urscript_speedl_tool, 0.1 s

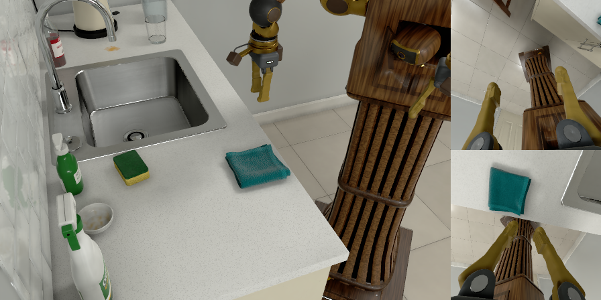R 86 571 886, 0 100 -1, -31 1 95, 30. L 447 511 692, 0 100 0, -91 0 42, 100. Camera 1677, 0 65 76, 100 0 0

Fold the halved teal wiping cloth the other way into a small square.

speedl(in_tool([0.000, 0.000, 0.000, 0.00, 0.00, 0.00]), a=5) # right
rq_move(180) # right
speedl(in_tool([0.000, 0.000, 0.000, 0.00, 0.00, 0.00]), a=5) # left
rq_move(0) # left
